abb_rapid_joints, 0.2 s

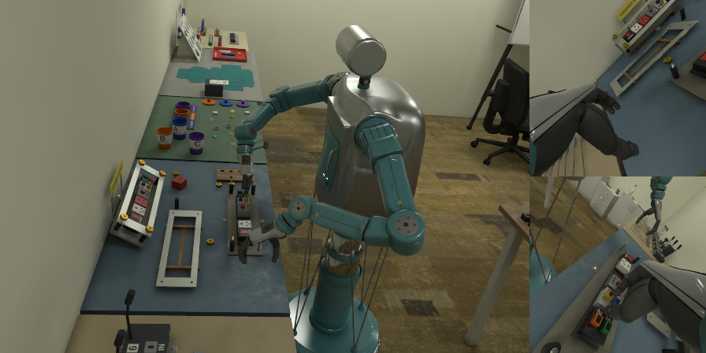R joints 61 44 -82 103 85 -48 -39, 400 -100 81, 0 1 -100, 2 100 1, 11, tips 15 28 125, 15 65 126, 7 43 73. L joints -16 67 0 129 35 -58 43, 381 359 122, 0 0 -100, -100 1 0, 73, tips 15 -3 124, 21 -91 126, 4 -91 125. Torso joints 348. Base. Camera 528 1459 1023, -11 -87 -49, -99 7 9
T_ROB_R: MoveAbsJ [61.2,43.7,-82.0,102.7,85.3,-48.3,-39.4], vmax, fine, tool0;
T_ROB_R: g_MoveTo 10.9;
T_ROB_R: Set_thumb [15.2,28.3,124.6];
T_ROB_R: Set_index [15.0,65.4,125.6];
T_ROB_R: Set_middle [6.6,43.0,73.4];
T_ROB_L: MoveAbsJ [-15.9,66.6,-0.1,129.4,34.7,-57.9,42.7], vmax, fine, tool0;
T_ROB_L: g_MoveTo 72.8;
T_ROB_L: Set_thumb [15.4,-2.8,124.1];
T_ROB_L: Set_index [21.1,-90.5,125.7];
T_ROB_L: Set_middle [4.2,-90.7,125.3];
Set_torso [347.8];
Set_base [0.0,0.0,0.0];

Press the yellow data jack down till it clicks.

T_ROB_R: MoveAbsJ [60.1,42.7,-82.6,100.4,85.0,-48.1,-40.6], vmax, fine, tool0;
T_ROB_R: g_MoveTo 11.4;
T_ROB_R: Set_thumb [15.4,28.1,124.7];
T_ROB_R: Set_index [14.8,65.3,125.6];
T_ROB_R: Set_middle [6.6,43.0,73.5];
T_ROB_L: MoveAbsJ [-15.7,66.6,-0.3,129.4,34.7,-58.0,42.7], vmax, fine, tool0;
T_ROB_L: Set_thumb [15.5,-2.5,124.1];
T_ROB_L: Set_index [21.1,-90.7,125.7];
T_ROB_L: Set_middle [4.2,-90.3,125.3];
Set_base [0.2,-0.2,0.0];
